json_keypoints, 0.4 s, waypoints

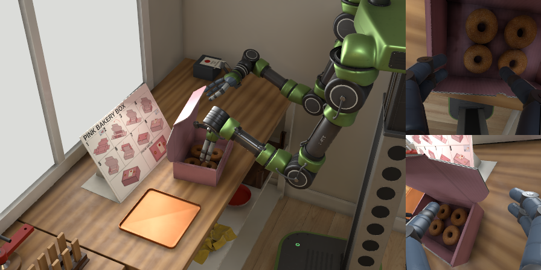R 610 -215 201, 71 49 -52, 36 -87 -33, 99, tips 0 -59 146, 12 58 147, -12 58 147. L 549 48 113, 22 -3 -97, -3 -100 2, 74, tips 0 46 145, 12 -45 147, -12 -45 147. Base. Camera 163 1589 1414, 20 -77 -61, -97 -26 0
{"right": {"points": [525.2, -273.0, 262.4, 588.2, -162.5, 220.2, 631.4, -266.6, 180.9], "thumb": [0.0, -58.5, 145.6], "index": [11.5, 57.9, 147.0], "middle": [-11.5, 57.9, 146.6]}, "left": {"points": [522.6, 51.7, 229.9, 548.1, 1.2, 114.1, 550.8, 95.1, 111.9], "thumb": [0.0, 46.4, 145.3], "index": [11.5, -44.6, 146.8], "middle": [-11.5, -44.7, 146.8]}, "base": [0.0, 0.0, 0.000]}

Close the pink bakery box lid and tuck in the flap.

{"right": {"points": [518.7, -264.7, 262.4, 586.9, -159.5, 219.2, 626.4, -259.9, 185.2], "thumb": [0.0, -55.5, 145.6], "index": [11.5, 55.9, 147.0], "middle": [-11.5, 54.9, 146.6]}, "left": {"points": [504.6, 150.6, 259.8, 564.0, 67.3, 178.4, 587.3, 166.6, 159.8], "thumb": [0.0, 51.4, 145.3], "index": [11.5, -50.0, 146.8], "middle": [-11.5, -50.2, 146.8]}, "base": [-0.1, 0.2, 0.000]}
